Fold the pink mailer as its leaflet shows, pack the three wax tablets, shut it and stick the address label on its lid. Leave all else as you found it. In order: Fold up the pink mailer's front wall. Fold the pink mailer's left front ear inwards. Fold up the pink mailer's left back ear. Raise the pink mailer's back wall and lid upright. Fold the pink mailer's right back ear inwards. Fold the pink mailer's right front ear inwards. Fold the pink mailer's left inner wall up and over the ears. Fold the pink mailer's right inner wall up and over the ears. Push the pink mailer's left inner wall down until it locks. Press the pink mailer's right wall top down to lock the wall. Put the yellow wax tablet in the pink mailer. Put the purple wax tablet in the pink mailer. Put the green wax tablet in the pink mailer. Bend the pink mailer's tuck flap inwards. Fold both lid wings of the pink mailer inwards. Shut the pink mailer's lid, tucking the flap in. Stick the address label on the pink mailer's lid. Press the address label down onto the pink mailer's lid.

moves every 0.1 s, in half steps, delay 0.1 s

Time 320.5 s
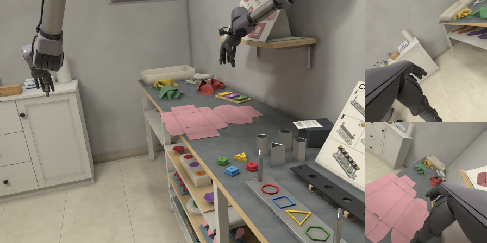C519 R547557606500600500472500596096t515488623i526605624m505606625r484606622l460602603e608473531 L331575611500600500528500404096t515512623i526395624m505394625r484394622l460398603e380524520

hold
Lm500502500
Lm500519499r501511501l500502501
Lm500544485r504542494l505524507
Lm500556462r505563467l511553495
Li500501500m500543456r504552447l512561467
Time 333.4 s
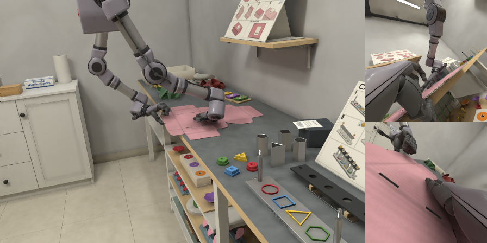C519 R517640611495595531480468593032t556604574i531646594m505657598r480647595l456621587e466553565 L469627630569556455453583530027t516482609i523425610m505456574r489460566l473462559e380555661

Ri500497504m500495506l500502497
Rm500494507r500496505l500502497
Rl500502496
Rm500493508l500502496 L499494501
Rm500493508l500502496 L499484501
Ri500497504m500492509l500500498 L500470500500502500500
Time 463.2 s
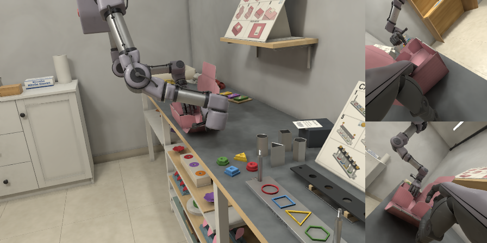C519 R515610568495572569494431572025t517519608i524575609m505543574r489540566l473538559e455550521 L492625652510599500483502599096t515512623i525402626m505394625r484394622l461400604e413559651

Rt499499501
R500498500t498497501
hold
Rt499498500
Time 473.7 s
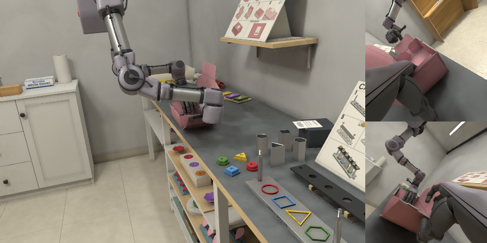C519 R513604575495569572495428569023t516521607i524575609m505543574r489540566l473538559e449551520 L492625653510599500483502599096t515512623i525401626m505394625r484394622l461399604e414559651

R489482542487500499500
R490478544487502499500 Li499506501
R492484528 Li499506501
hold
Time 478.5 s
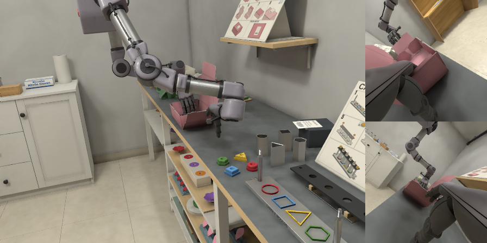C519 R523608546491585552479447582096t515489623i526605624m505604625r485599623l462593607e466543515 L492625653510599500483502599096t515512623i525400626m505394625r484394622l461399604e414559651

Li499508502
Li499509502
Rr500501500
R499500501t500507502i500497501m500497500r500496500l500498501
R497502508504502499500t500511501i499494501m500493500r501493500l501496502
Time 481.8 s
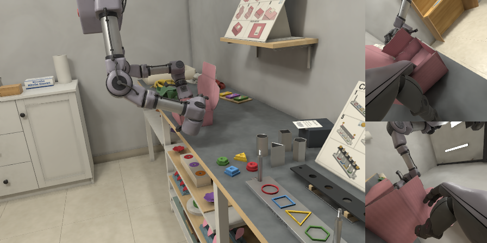C519 R511605590536546581487416553057t515511625i524582626m505583625r486583622l464583610e437555526 L492625653511599500483502599096t515512623i526394624m505393625r484393622l461399604e413559651

Li500497499
hold
R497502508499502499500 Lm500503501
R493508521496504496500
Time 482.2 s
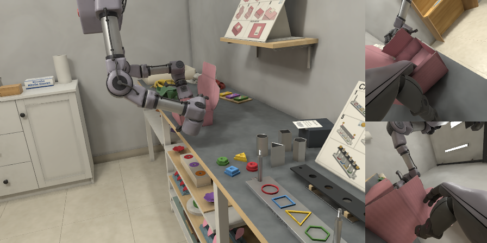C519 R511605590536546581487416553057t515511625i524583626m505583625r486583622l464583610e437555526 L492625653511599500483502599096t515512623i526392623m505393625r484394622l461399604e413559651

R491516534490506493500 Li500501501
R494522537483504494500i500502499 Li500502501m500503502
R499526533476500493500 Li500503501
R497528525467500493500
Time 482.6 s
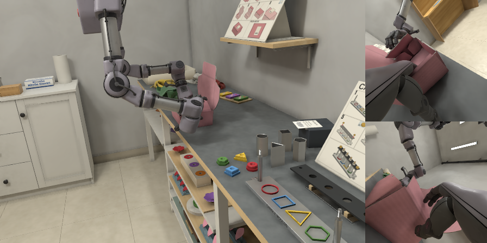C519 R510608596540551576485422560058t515511625i524584625m505583625r486583622l464583610e433557530 L492625653511599500483502599096t515512623i526392623m505394625r484394622l461399604e413559651

R496524518465500493500 Li500503501
R494518511467500493500i500499500
R497512508470500493500i500498501 Li500503501
R497512508470500493500
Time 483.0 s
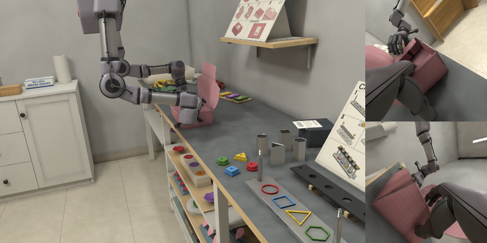C519 R510613599543565563480439577058t515511625i524585625m505583625r486583622l464583610e428558535 L492625653511599500483502599096t515512623i526393624m505394625r484393622l461399604e413559651

R499510507477500494500i500497501
R499508504486500497500i500496500
hold
Lm500503501
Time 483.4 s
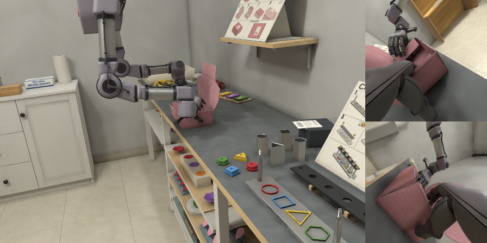C519 R510615600545571554479450584058t515511625i524584625m505583625r486583622l464583610e424558539 L492625653511599500483502599096t515512623i526394624m505394625r484394622l461399604e413559651

R499502499i500497500 Li500502501
R499504499497500497500t500503500i500499500m500497500r500497500l500498500
R501506499490502496500t500505500m500495500r500495500l501496500
R503508500484502493500i500499500m500495500 Li500503500
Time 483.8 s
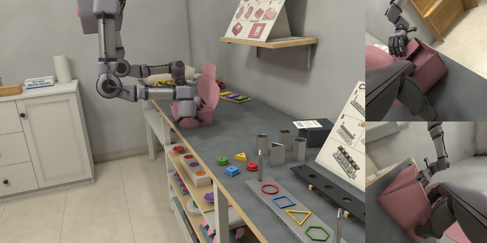C519 R510615600546571553478452585056t515512625i524584625m505582626r486582622l465582610e423558540 L492625653511599500483502599096t515512623i526394624m505393625r484394622l461399604e413559651

R504510501483502492500t500504500i500499500m500495500r500495500l501497500
R504510501482502490500t500504500i500499500m500495500r500495500l501497500 Li500502500
R501510499480502489500t500504500m500495500r500495500l501497500 Li500502501
R500508497480502489500t500504500m500500499r500495500l501497500 Li500504502
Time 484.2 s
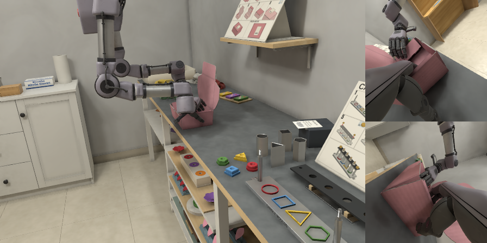C519 R511617599552574543477464590049t515517625i524585625m505577626r487576622l466578610e421559544 L492625653511599500483502599096t515512623i526396624m505393625r484394622l461399604e413559651

R499508496480502489500t500504500m500501500r500495500l501497500 Li499506502
R499508496482502490500t500504500m500501500r500495500l501497500 Li499507502
R499508496484502490500t500504500r500495500l501497500
R500508494487502490500t500504500r500495500l501497500
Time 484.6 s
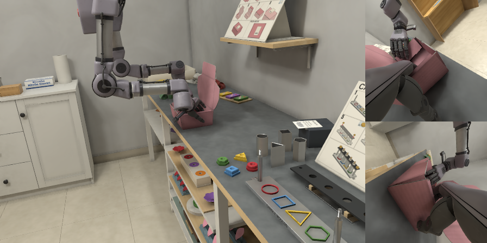C519 R511618598559574532476478594044t515521625i524585625m505577625r487570622l466574610e417558549 L492625653511599500483502599096t515512623i526398625m505394625r484394622l461399604e413559651

R500506494490502490500t500504500r500495500l501496500 Li499506501
R500506494492502492500t500504500r500501500l501496500
R499508496492500494500t500504500r500501500l501496500 Li499507502m500503502
R499510496492500497500t500504500l501495500 Li499508502
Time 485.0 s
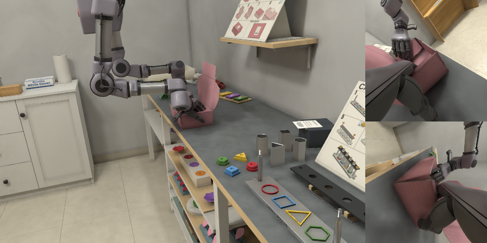C519 R511619597564572527476486596040t515526625i524585625m505577625r487568622l467569610e414558552 L492625653511599500483502599096t515512623i526398625m505394625r484394622l461399604e413559651

R500510497492500497500t500504500l501494500
R500508497t500504500l501494500 Li499508502
Rt500504500l501494500 Lm500502501
Rt500504500l501494500 Li499508502
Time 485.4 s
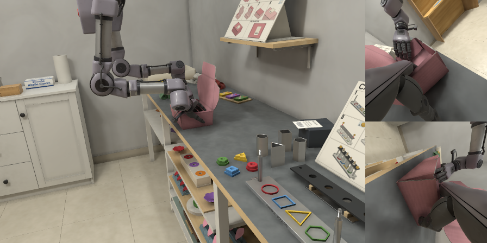C519 R512620597565572524475491596035t515531625i524585625m505578625r487569622l469563610e413558554 L492625653511599500483502599096t515512623i525400626m505394626r484394622l461399604e413559651

R499504499t500504500l501493500
Rt500504498i500496500m500498499r499506500l497513500
Rt501516494i499490500m500494499r500505500l496517499
R499504499t503527488i499484499m500491498 Lm500501500
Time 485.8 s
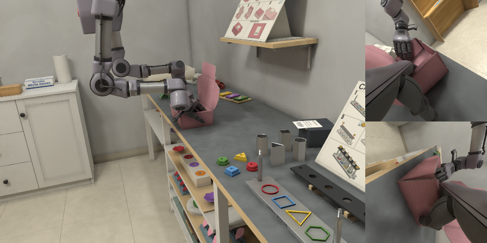C519 R512620596565572523475491596033t515533624i524584625m505577625r487572622l468564610e413558554 L492625652511599500483502599096t515512623i525400626m505394626r484394622l461399604e413559651

Rt504529487i499483498m500490498r500502500 Li499507501
R497500503500500500500t505528488i499485498m500491498r500495499l500499500 Li499506501
Rt505526488i499487498m500491498
Rm500491498 Lm500499500
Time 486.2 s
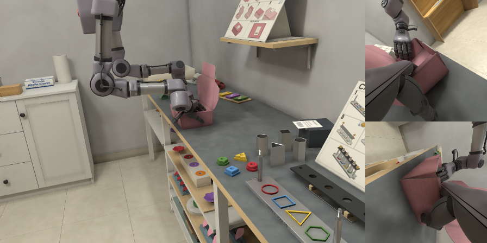C519 R512621596565572523475492597020t514539623i523576625m505573625r487571621l466573609e414558554 L492625652511599500483502599096t515512623i525400626m505395626r484394622l461399604e413559651

Rl500498500 Li499507502
Rr500501500
R497498503 Li499507501
R497498500 Li499506501m500499500
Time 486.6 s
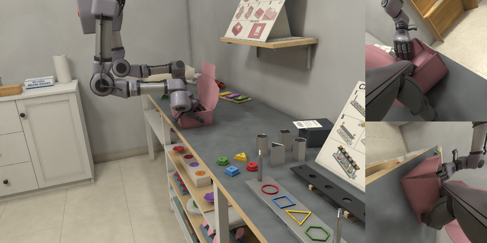C519 R512621596565572523475492597020t514539623i523575625m505572625r487570621l467572609e414558554 L492625653511599500483502599096t515512623i525401626m505395626r484394622l461399604e413559651

R499496499r500499500 Li499505501m500498500
R499496499t505525488i499488497m500490497r500497500l500498500
hold
R499498499500502500500 Lm500499500
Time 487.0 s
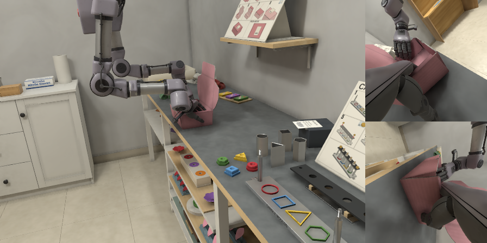C519 R512620595565572523475491596018t514540622i523575625m505572625r487570621l467571609e414558553 L492625653511599500483502599096t515512623i525399626m505394625r484394622l461399604e413559651

Li499507501
Rt505524489i499488498r500499500l500501500
R500498500
Li499509502
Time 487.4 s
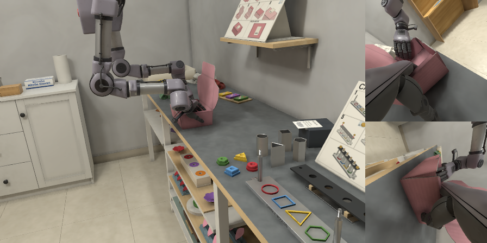C519 R512620595565572523476492597018t515541622i523575625m505572625r487570622l467570609e413558553 L492625653511599500483502599096t515512623i525399625m505394625r484394622l461399604e413559651

Li499510503
Li499511503
Li499509502
Li499508501
